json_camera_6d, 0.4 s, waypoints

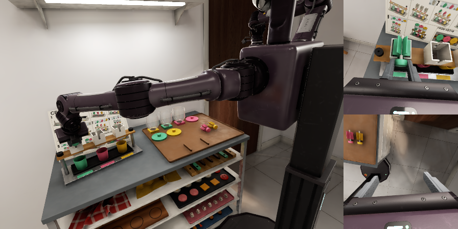R 549 -335 1139, 8 93 36, 73 -30 62, 110. L -444 127 792, -32 55 77, 80 -28 54, 29. Base. Camera 1355, -8 -93 -36
{"right": {"position": [0.549, -0.335, 1.139], "rotation": [-0.681, -0.216, 0.700, 0.728, -0.302, 0.616], "gripper": 0.110}, "left": {"position": [-0.444, 0.127, 0.792], "rotation": [-0.508, -0.786, 0.352, 0.798, -0.275, 0.537], "gripper": 0.029}, "base": [0.000, 0.000, 0.000]}

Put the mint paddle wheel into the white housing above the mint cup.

{"right": {"position": [0.549, -0.335, 1.139], "rotation": [-0.681, -0.215, 0.700, 0.728, -0.302, 0.616], "gripper": 0.110}, "left": {"position": [-0.443, 0.138, 0.795], "rotation": [-0.507, -0.787, 0.352, 0.798, -0.274, 0.537], "gripper": 0.021}, "base": [0.000, 0.000, 0.000]}
